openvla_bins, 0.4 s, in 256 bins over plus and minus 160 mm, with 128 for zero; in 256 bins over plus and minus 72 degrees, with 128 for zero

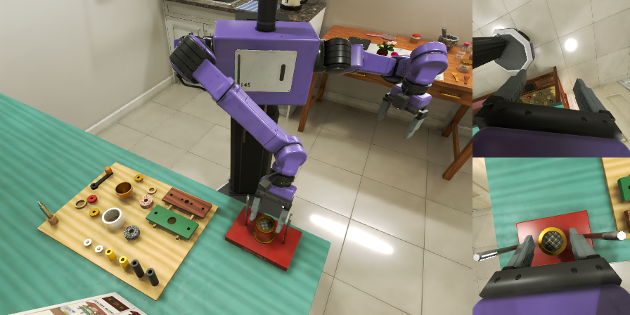R 85 181 762, -26 93 28, -88 -34 33, 70. L 500 -103 849, -2 72 69, 50 61 -62, 94. Base. Camera 1553, 2 -72 -69

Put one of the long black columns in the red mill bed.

113 96 75 128 133 132 113 128 128 128 128 128 128 255 128 128 128
